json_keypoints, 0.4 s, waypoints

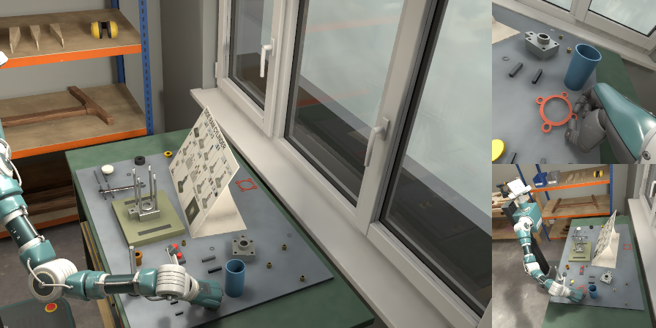R 538 -545 798, 4 29 -96, 99 -17 -1, 4, tips 18 32 107, 18 58 109, 6 44 70, -10 40 62, -21 40 55. Base. Camera 174 -1431 1920, 39 73 -56, 90 -43 6
{"arm": {"points": [533.3, -579.5, 913.2, 526.6, -542.8, 798.5, 550.1, -546.7, 798.4], "thumb": [17.7, 32.1, 107.1], "index": [18.1, 58.4, 108.7], "middle": [6.5, 43.5, 69.9], "ring": [-9.8, 40.1, 61.7], "little": [-20.9, 39.8, 55.4]}, "base": [0.0, 0.0, 0.000]}

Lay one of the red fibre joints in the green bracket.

{"arm": {"points": [533.3, -579.4, 926.2, 528.4, -542.9, 811.6, 548.1, -546.2, 811.4], "thumb": [18.7, 42.1, 101.1], "index": [20.3, 46.5, 102.1], "middle": [6.5, 43.6, 65.0], "ring": [-9.7, 41.0, 57.1], "little": [-20.8, 40.0, 52.3]}, "base": [0.3, 0.6, 0.000]}
